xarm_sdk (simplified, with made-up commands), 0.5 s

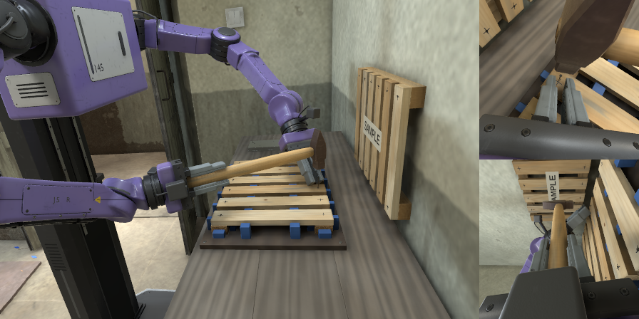R 400 -146 937, 89 45 4, 11 -13 -99, 25. L 597 -29 865, 30 -62 -72, -90 -44 0, 13. Base. Camera 554 -709 1193, -18 91 -36, 98 15 -10
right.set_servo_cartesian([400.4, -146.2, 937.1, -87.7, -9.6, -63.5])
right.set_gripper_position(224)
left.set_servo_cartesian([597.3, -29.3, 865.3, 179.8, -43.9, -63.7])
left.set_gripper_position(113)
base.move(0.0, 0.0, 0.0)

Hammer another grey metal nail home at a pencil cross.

right.set_servo_cartesian([400.9, -145.9, 939.8, -86.1, -9.6, -63.8])
right.set_gripper_position(1)
left.set_servo_cartesian([586.0, -5.7, 888.1, 179.7, -43.5, -63.6])
left.set_gripper_position(121)
base.move(-0.2, 0.0, 0.0)
